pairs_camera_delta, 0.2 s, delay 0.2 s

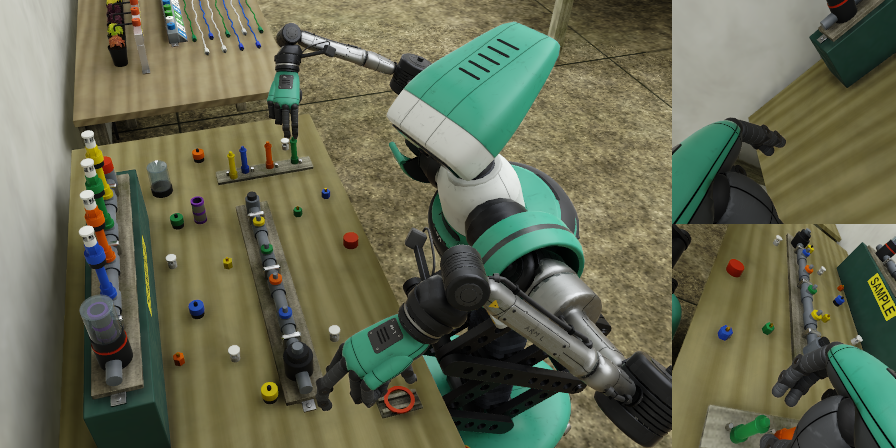R -107 -239 1606, 1 77 63, -8 63 -77, 34, tips 15 22 124, 24 72 126, 6 71 125, -10 40 66, -22 39 60. L 43 215 853, 1 75 67, 96 -18 19, 96, tips 15 12 123, 24 -105 124, 6 -106 125, -10 -40 66, -21 -39 59. Base. Camera 1001, -1 -75 -67

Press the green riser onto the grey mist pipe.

R: position x=+0 y=+4 z=+3 grip=-1 thumb thumb_x=+0 thumb_y=+2 thumb_z=+0 index index_x=+0 index_y=-3 index_z=+0 middle middle_x=+0 middle_y=-2 middle_z=+0 ring ring_x=+0 ring_y=+0 ring_z=+0 little little_x=+1 little_y=+0 little_z=+0 | L: position x=+0 y=+0 z=+0 thumb thumb_x=+0 thumb_y=+0 thumb_z=+0 index index_x=-1 index_y=+0 index_z=+0 middle middle_x=+0 middle_y=+0 middle_z=+0 ring ring_x=+0 ring_y=+0 ring_z=+0 little little_x=+0 little_y=+0 little_z=+0 | base forward=+0 left=+0 turn_left=+0.0
